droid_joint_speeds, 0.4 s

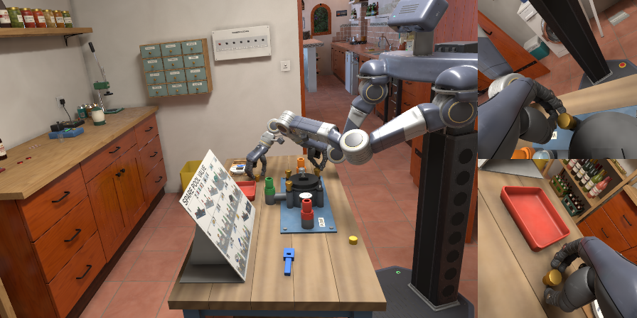R joints 25 32 5 78 21 -81 -39, 557 -379 27, 1 0 -100, 98 18 1, 35, tips 15 22 124, 24 71 125, 6 72 126, -10 40 66, -22 39 59. L joints -25 71 -56 43 87 -113 -110, 364 -145 112, -1 -1 -100, 100 2 -1, 0, tips 5 -51 117, 23 -59 126, 6 -57 124, -10 -43 56, -22 -42 51. Torso joints 567. Base. Camera 923 1073 659, -18 -92 -34, -97 23 -10

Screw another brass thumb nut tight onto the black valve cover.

[0.00, 0.00, 0.00, 0.00, 0.00, 0.00, 0.00, 0.64, 0.000, 0.000, 0.000, 0.000, 0.000, 0.000, 0.000, 0.000, 0.000, 0.000, 0.000, 0.000, 0.000, 0.000, 0.000, 0.00, 0.00, 0.00, 0.00, 0.00, 0.00, 0.00, 1.00, 0.000, -0.002, -0.001, 0.000, 0.003, -0.002, 0.000, 0.000, 0.000, 0.000, 0.000, 0.000, 0.000, 0.000, 0.000, 0.000, 0.001, 0.000, 0.000]
